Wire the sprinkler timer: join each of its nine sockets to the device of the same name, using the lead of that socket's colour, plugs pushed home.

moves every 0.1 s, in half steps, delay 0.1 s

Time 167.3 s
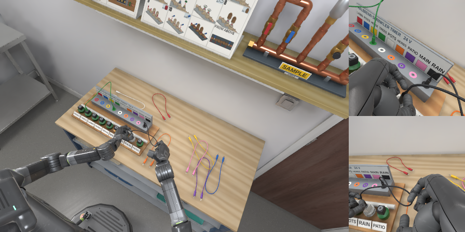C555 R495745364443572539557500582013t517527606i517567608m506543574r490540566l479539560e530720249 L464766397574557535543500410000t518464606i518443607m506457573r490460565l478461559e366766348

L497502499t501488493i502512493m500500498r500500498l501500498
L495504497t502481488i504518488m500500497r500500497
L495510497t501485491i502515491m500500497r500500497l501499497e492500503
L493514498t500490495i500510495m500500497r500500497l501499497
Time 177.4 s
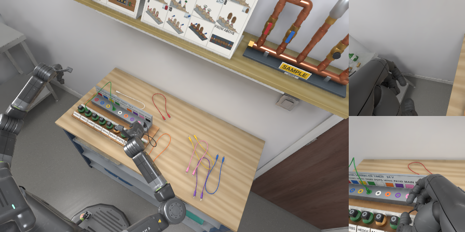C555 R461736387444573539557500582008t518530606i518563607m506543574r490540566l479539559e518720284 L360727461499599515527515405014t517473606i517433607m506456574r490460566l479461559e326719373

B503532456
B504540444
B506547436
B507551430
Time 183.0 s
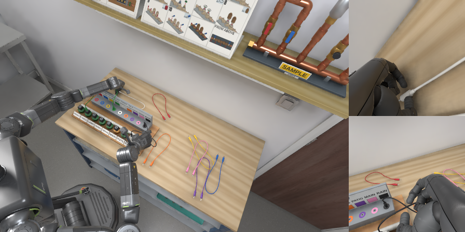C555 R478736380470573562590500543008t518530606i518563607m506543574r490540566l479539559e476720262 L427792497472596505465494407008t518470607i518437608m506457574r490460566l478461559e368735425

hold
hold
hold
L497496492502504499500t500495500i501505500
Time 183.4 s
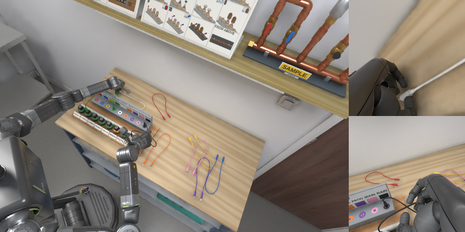C555 R478736380470573562590500543008t518530606i518563607m506543574r490540566l479539559e476720262 L427792498472596505465494407008t518470607i518437608m506457574r490460566l478461559e368735425

L498496488502506499500
Li501505500
Lt500498500i500505500
Lt500503499i500501499
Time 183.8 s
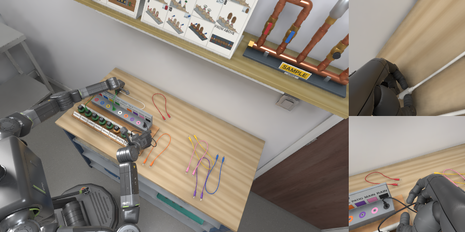C555 R478736380470573562590500543008t518530606i518563607m506543574r490540566l479539559e476720262 L427792497472596506462495407002t518466607i519441608m506457574r490460566l478461559e365736426

Lt500498497i500504497m500500499r500500499l500500499
Lt501492495i502508495m500500497r500500497l501500497
Lt501489494i502510494
Lt501490495m500500497r500500497
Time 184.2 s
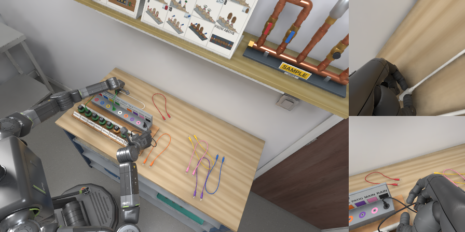C555 R478736380470573562590500543008t518530606i518563607m506543574r490540566l479539559e476720262 L427792497472596506462495407001t518466605i519443607m506457573r490460565l479461558e366736426

Rt499497500i499503500 Lt501489495i502512494m500500497r500500497l501500498
L499492496m500500497l501500498
Ri499503500 L499486498500502500500t501488494m500500497r500500497l500500498
L499474498m500500497r500500497l500500498
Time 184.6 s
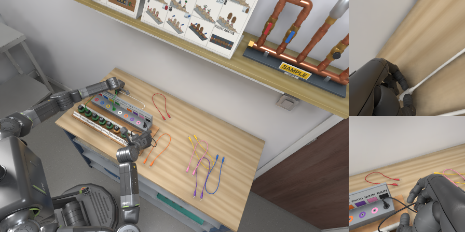C555 R478736380470573562590500543011t517528606i517565607m506543574r490540566l479539559e476720262 L427791496472596506462495407001t518466606i519443608m506456569r490460561l479461555e365736426

L499462498
L499450496499500498500m500500497r500499498l500499498
L499440496499502498500
L504430494504504499500
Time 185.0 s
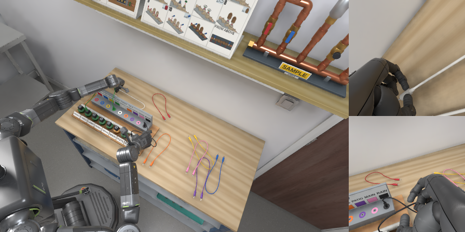C555 R478736380470573562590500543012t517528606i517567608m506543574r490540566l479539559e476720262 L427785496473596506461495408001t518466606i520444608m506456566r490460558l479460553e364734427

L510426492510506499500i501512492m500499498r500499499l500499499
L520420489515510495500
L527416485521514493500e481482513
L530414482525518492500t502488494i499513492r499499499l500499499
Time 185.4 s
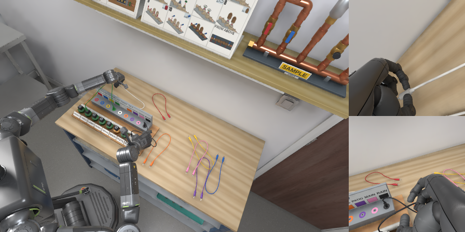C555 R478736380470573562590500543012t517528606i517567608m506543574r490540566l479539559e476720262 L429771496475596513457501410000t518465606i522444608m506456563r490459557l478459552e361731429

L534414480526520489500
L535414480527520485500
L535414480526522483500r500498499
L535414480526522483500
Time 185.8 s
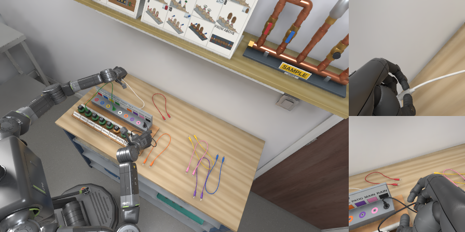C555 R478736380470573562590500543012t517528606i517567608m506543574r490540566l479539559e476720262 L436753493486593534446521418000t518465606i520444608m506455563r490458556l478458551e356728432

L537414477525522481500
L538414475523524480500
L539414470522524478500
L539416464520524477500e491490505
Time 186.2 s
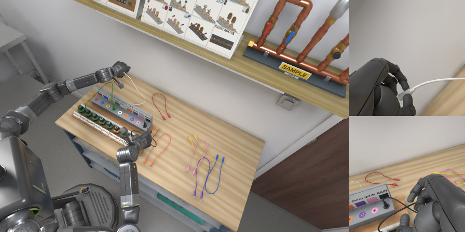C555 R478736380470573562590500543012t517528606i517567608m506543574r490540566l479539559e476720262 L445735490505586550438542433000t518465606i520444608m506455563r490457556l478458551e353727433

L541416457519524475500e493490504
L541416453517524475500e501492502
L543416450517524475500e506496500
L543416450515524474500e510496499
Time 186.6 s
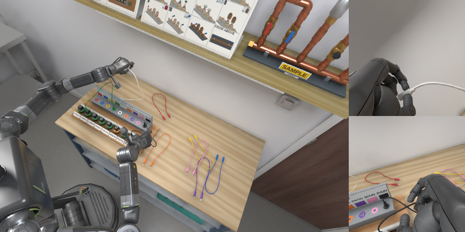C555 R478736380470573562590500543012t517528606i517567608m506543574r490540566l479539559e476720262 L454718482528576559437561451000t518465606i520444608m506455563r490457555l478458551e352725433

L541422453513524475500e512498498
L536424455513522475500e512498498
L528428457511522475500e510498499
L520434460508520479500e508496499
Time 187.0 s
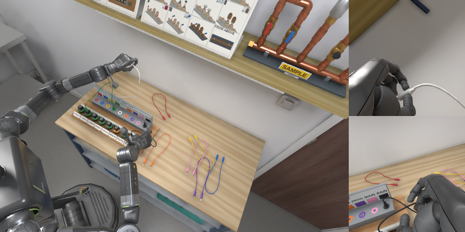C555 R478736380470573562590500543012t517528606i517567608m506543574r490540566l479539559e476720262 L464702473550563559443576468000t518465606i520444608m506455563r490457555l478458551e354724433

L515438463506518481500e506496500
L511444465505516484500e506496500
L508444466505516484500e504496501
L508446466505516484500e504494501
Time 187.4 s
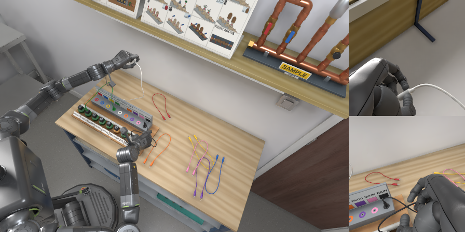C555 R478736380470573562590500543012t517528606i517567608m506543574r490540566l479539559e476720262 L468689465566552554451584479000t518465606i520444608m506455563r490457555l478458551e356723433

L505448465503516484500
L502448461503514484500
L498452461502512487500
L492456456503510489500
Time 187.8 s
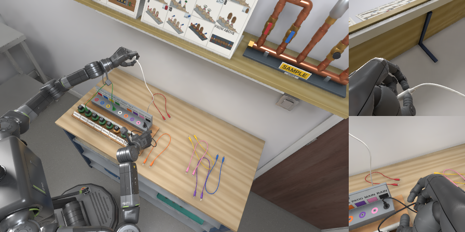C555 R478736380470573562590500543012t517528606i517567608m506543574r490540566l479539559e476720262 L470678458577543547458590486000t518465606i520444608m506455563r490457555l478458551e356722433

L486460452501508491500
L481464449501508491500
L479462450501508491500
L479462450500506494500t503488494
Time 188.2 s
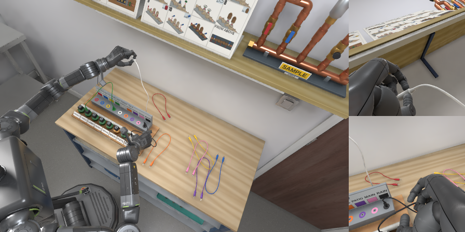C555 R478736380470573562590500543012t517528606i517567608m506543574r490540566l479539559e476720262 L467670449583537543464593489000t518465606i520444608m506455563r490457555l478458551e356722433

L481458454500506494500
L483444455501508491500
R500498500 L487430462501510491500e508468506
R504498511 L489414468501512489500
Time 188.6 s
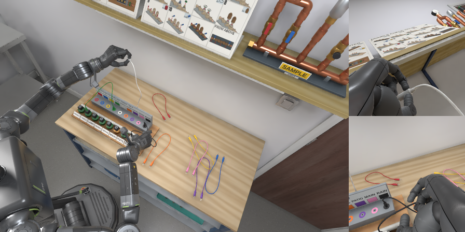C555 R478736380470573562590500543012t517528606i517567608m506543574r490540566l479539559e476720262 L464661440587532539469595491000t519465606i520445608m506455563r490457555l478458551e357720434

R507498527 L489404474501512489500
R506496551 L492394477500512487500
R504498568 L493396479500512487500
R490498579 L494404481500512487500
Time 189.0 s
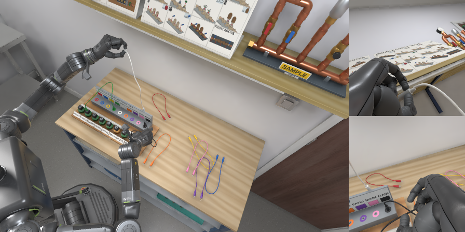C555 R479736386470573561590500543012t517528606i517567608m506543574r490540566l479539559e476720268 L462642434592525531476597494000t519465606i520445608m506455563r490457555l478458551e361711434

R476498575e483492577 L492418484501510489500
R471496558e485490562 L493440485501508491500
R478496537 L494460489500506494500
R490498516 L499478490
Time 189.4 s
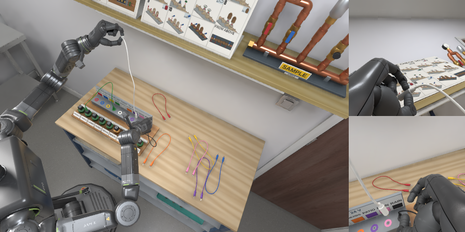C555 R476736401470573561590500543012t517528606i517567608m506543574r490540566l479539559e473719283 L461625431595518524482598496000t519465606i520445608m506455563r490457556l478458551e365702433

R497498503
hold
hold
hold
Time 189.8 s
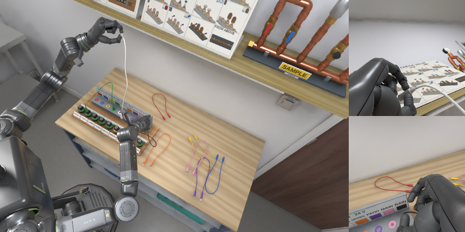C555 R475736404470573562590500543012t517528606i517567608m506543574r490540566l479539559e472719286 L461622430596517523483599495000t519465606i520445608m506455563r490457556l478458551e366701433

hold
hold
L498498494
hold
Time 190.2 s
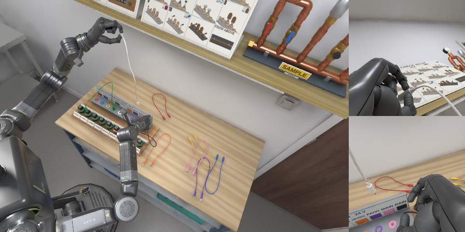C555 R474736404470573562590500543012t517528606i517567608m506543574r490540566l479539559e472719286 L461622431596517523484599495000t519465606i520445608m506455563r490457555l478458551e366701433

L499498496
hold
hold
L499498496
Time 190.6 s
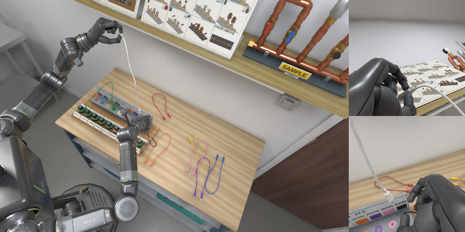C555 R474736404470573562590500543012t517528606i517567608m506543574r490540566l479539559e472719286 L461623430596517523484599495000t519465606i520445608m506455563r490457556l478458551e366701433

hold
hold
hold
hold
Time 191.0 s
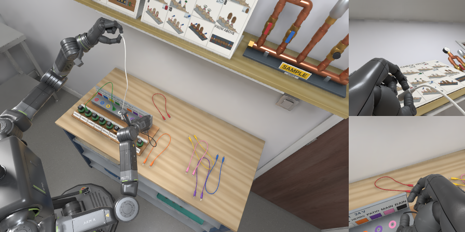C555 R474736404470573562590500543012t517528606i517567608m506543574r490540566l479539559e472719286 L461623431596517523484599495000t519465606i520445608m506455563r490457556l478458551e366701433

hold
hold
hold
hold
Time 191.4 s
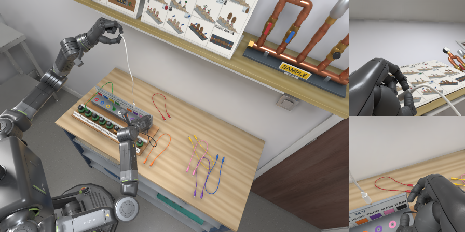C555 R474736404470573562590500543012t517528606i517567608m506543574r490540566l479539559e472719286 L461623431596517523484599495000t519465606i520445608m506455563r490457555l478458551e366701433

hold
hold
hold
hold
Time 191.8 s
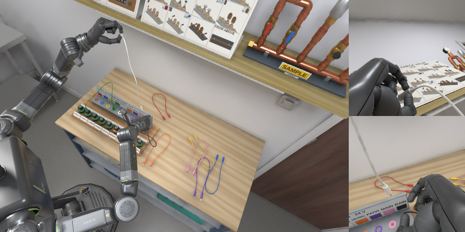C555 R474736404470573562590500543012t517528606i517567608m506543574r490540566l479539559e472719286 L461623431596517523484599495000t519465606i520445608m506455563r490457555l478458551e366701433

hold
hold
hold
hold
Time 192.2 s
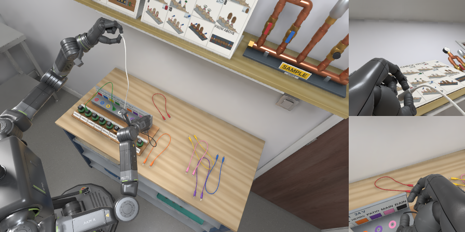C555 R474736404470573562590500543012t517528606i517567608m506543574r490540566l479539559e472719286 L461623431596517523484599495000t519465606i520445608m506455563r490457555l478458551e366701433

hold
Lt502488495i502513491
hold
hold
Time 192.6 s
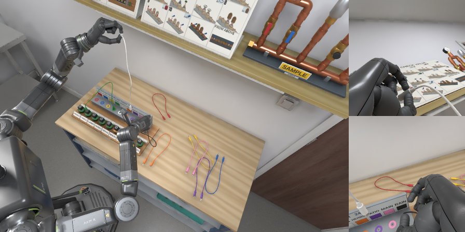C555 R474736404470573562590500543012t517528606i517567608m506543574r490540566l479539559e472719286 L461623431596517523484599495000t519465606i519445608m506455563r490457555l478458551e366701433

hold
hold
R494496500508500497500
R489496504515498495500
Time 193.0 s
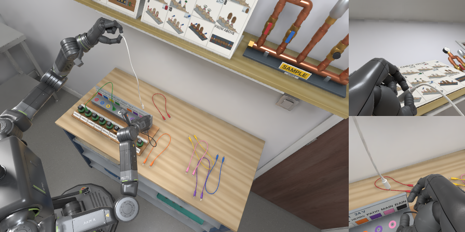C555 R474736404470573562590500543012t517528606i517567608m506543574r490540566l479539559e472719286 L461623431596517523484599495000t520465607i519445608m506455563r490457556l478458551e366701433

R481496506525498494500
R477494508534496493500
R474494511538496494500
R474494511538496494500
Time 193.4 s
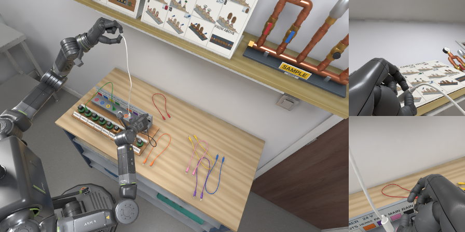C555 R471735406472564572589489544012t517528606i517567608m506543574r490540566l479539559e471726284 L461623431596517523484599495000t520465607i519445608m506455563r490457556l478458551e366701433

R472494511538496494500
R472494511538496494500
R478494509532496496500
R483496506523496499500
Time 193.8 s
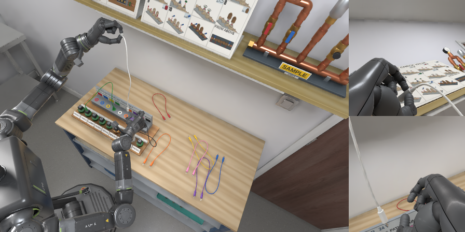C555 R466733410472544586587474542012t517528606i517567608m506543574r490540566l479539559e466740282 L461623431596517523484599495000t520465607i519445608m506455563r490457555l478458551e366701433

R492498501513498500500
hold
Lt500488494
hold
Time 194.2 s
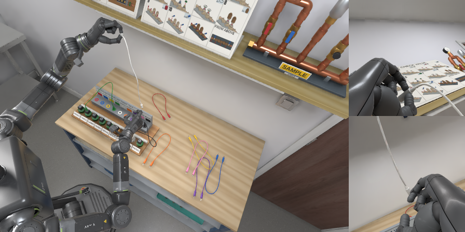C555 R464733411471535589586469540012t517528606i517567608m506543574r490540566l479539559e462747283 L461623431596517523484599495000t520465607i519445608m506455563r490457556l478458551e366701433

hold
hold
hold
hold
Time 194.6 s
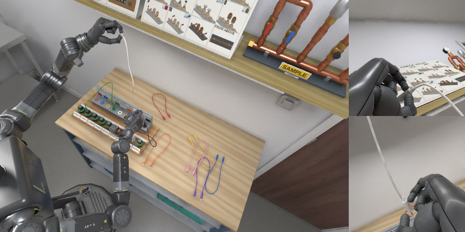C555 R464733411471535589586469540012t517528606i517567608m506543574r490540566l479539559e462747283 L461623431596517523484599495000t519465607i519445608m506455563r490457556l478458551e366701433

hold
hold
hold
hold
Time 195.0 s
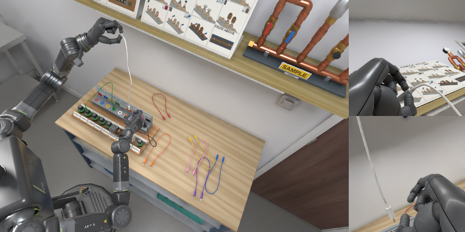C555 R464733411471535589586469540012t517528606i517567608m506543574r490540566l479539559e462747283 L461623431596517523484599495000t519465607i519445608m506455563r490457556l478458551e366701433

hold
hold
hold
hold
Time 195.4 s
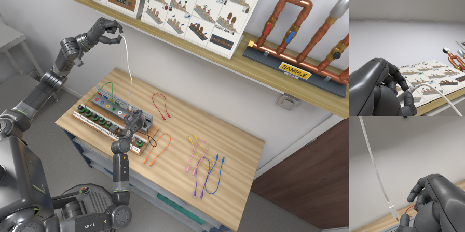C555 R464733411471535589586469540012t517528606i517567608m506543574r490540566l479539559e462747283 L461623431596517523484599495000t519465607i519445608m506455563r490457555l478458551e366701433

hold
hold
hold
hold
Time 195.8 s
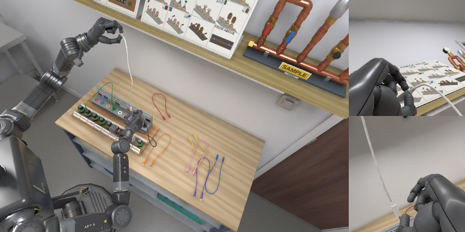C555 R464733411471535589586469540012t517528606i517567608m506543574r490540566l479539559e462747283 L461623431596517523484599495000t519465607i519445608m506455563r490457556l478458551e366701433

hold
hold
hold
hold
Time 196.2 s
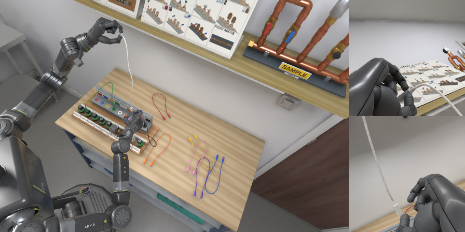C555 R464733411471535589586469540012t517528606i517567608m506543574r490540566l479539559e462747283 L461623431596517523484599495000t519465607i519445608m506455563r490457555l478458551e366701433

hold
hold
hold
Lt499488494
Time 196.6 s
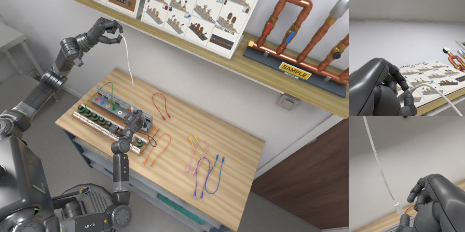C555 R464733411471535589586469540012t517528606i517567608m506543574r490540566l479539559e462747283 L461623431596517523484599495000t519465607i519445608m506455563r490457555l478458551e366701433

R499496498497500499500
R500498500492498501500e518468503
R501498502482496502500
R502500506472496503500
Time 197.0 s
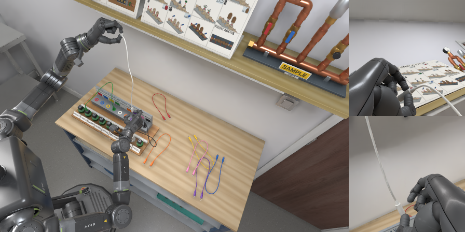C555 R464733411471537588586470541012t517528606i517567608m506543574r490540566l479539559e463744283 L461623431596517523484599495000t518465607i519445608m506455563r490457555l478458551e366701433

R502502506465496503500
R503504508461494502500
R500502506461492502500
R502500506463492502500
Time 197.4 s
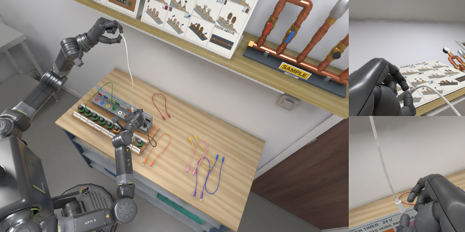C555 R464735413467555576585482550012t517528606i517567608m506543574r490540566l479539559e469728286 L461623431596517523484599495000t518465607i519445608m506455563r490457555l478458551e366701433

R501500508463492502500
R501502508463492504500
R497500509467494502500
R494494513475496502500e483458539
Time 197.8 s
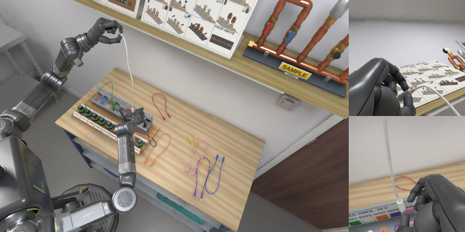C555 R464737414462572557582498557012t517528606i517567608m506543574r490540566l479539559e470713294 L461623431596517523484599495000t518465607i519445608m506455563r490457556l478458551e366701433

R490490514485496501500
R489488512
R490490508
hold
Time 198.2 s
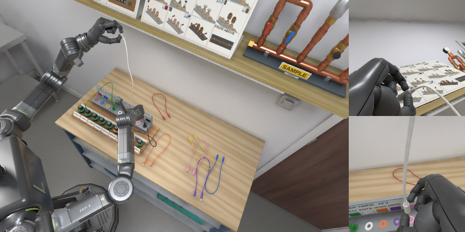C555 R463736417460579547580506559012t517528606i517567608m506543574r490540566l479539559e467707300 L461623431596517523484599495000t518465607i519445608m506455563r490457555l478458551e366701433

hold
hold
R504498499500500500500t501504500i501496500
R506500500497500499500i501495500
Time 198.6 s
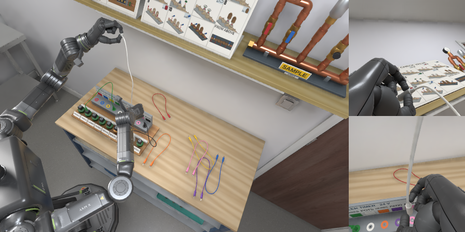C555 R462735418460579547581506559012t517528606i517567608m506543574r490540566l479539559e467707301 L461623430596517523484599495000t518465607i519445608m506455563r490457555l478458551e366701433

R504500499
Rt500502500i500495500
Ri500495500
Rt500502500i500495500
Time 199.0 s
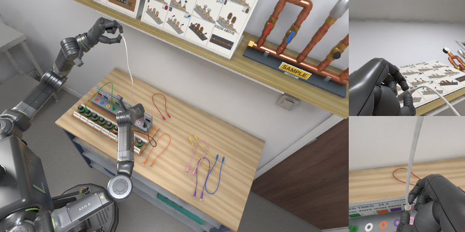C555 R463736418460579546581507559005t518532606i518561608m506543574r490540566l479539559e466707302 L461623431596517523484599495000t518465607i519445608m506455563r490457556l478458551e366701433

Rt500503500i501495500
Rt500503500i501495500
Rt501503499i501496498
Rt501507496i501493495m500500497r500500497l500500497
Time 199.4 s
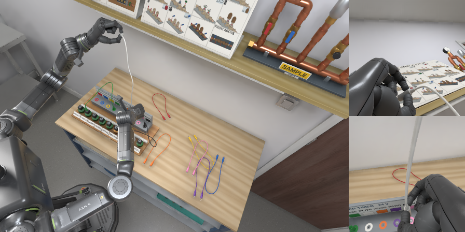C555 R463736418460579546581507559002t517533607i519557609m506543574r490540566l479539559e466707302 L461623431596517523484599495000t518465607i519445608m506455563r490457555l478458551e366701433

Rt501511493i502489492l501500497 B500500504
Ri502490493m500500497 B500498514
Rt501513494i503488493m500500497r500500497l501501498 B501496528
Rt501512495m500500497l500500498 B501494542
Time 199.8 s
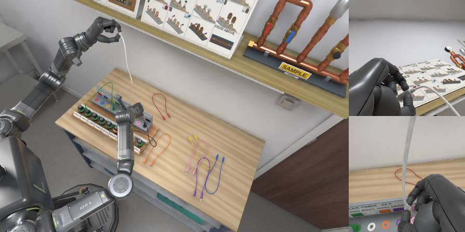C555 R460736420459579545579507561000t518535605i519556608m506543571r490540563l479539557e467707303 L458623433595517526484599495000t518465607i519445608m506455563r490457556l478458551e364701433

Rt501508497i502491495m500500497r500500497l500500498 B502493555
Rt500504499i501494497m500500497r500500497l500500498 B502491564
Rm500500497l500501498 B502490571
Rm500500497r499501497l500501498 B502490573
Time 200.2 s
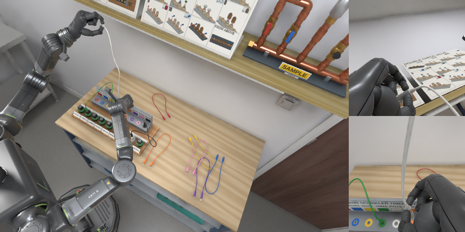C555 R442736432452579537567507574000t517535606i518556608m506543567r491540559l479540554e468707317 L437623444589517541485599492000t518465607i519445608m506455563r490457555l478458551e347701429

Rt501505498m500500497l500501498 B502491573
B502491568
B502492561
Rt501506497i502493496m500502499r500501499l500501499 B502493552
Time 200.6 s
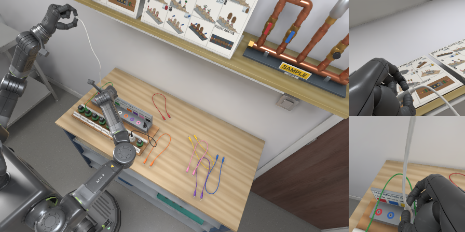C555 R416736443445579526550507586001t518534606i518556608m507543563r490541557l478541552e466707336 L409623454579517560487599489000t518465607i519445608m506455563r490457556l478458551e323701419

Li503513490 B501495540
Rr500502499 B501496526
Rt501507497i501492495 B500498511
hold
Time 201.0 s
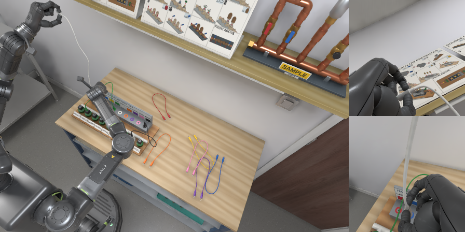C555 R403736446443579520541507591001t518535606i520556608m507545563r490543556l478542551e463707347 L394623456572517568488599488000t518465607i519445608m506455563r490457555l478458551e311701411

hold
hold
Rt501508497i501491495
hold
hold
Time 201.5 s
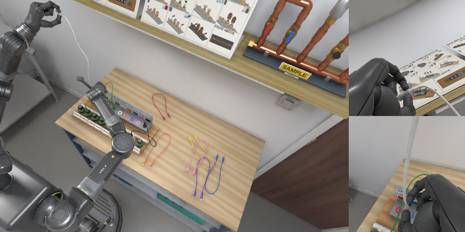C555 R403736446443579520541507591001t518535606i520556608m507545563r490543556l478542551e463707347 L395623456572517567488599488000t518465607i519445608m506455563r490457555l478458551e311701411

hold
R505498496500504500500 L499508496496502501500
R511500494500508500500t501509496i501490494 L497522499492504501500
R521504493503514501500 L494546502484508501500
R531508492503518501500 L492564503478512503500
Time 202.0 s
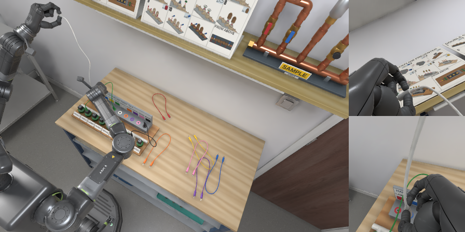C555 R404736446443579522543507590001t518535606i520556608m507545563r490543556l478542551e464707346 L394625456573519566487598485000t518465607i519445608m506455563r490457556l478458551e310702411

R539512491503524501500t502509496 L491580505472514503500
R543512490503528501500 L489592506468514504500
R545514489503530501500 L489600506464514506500
R547512489502530499500 L487600506464512506500
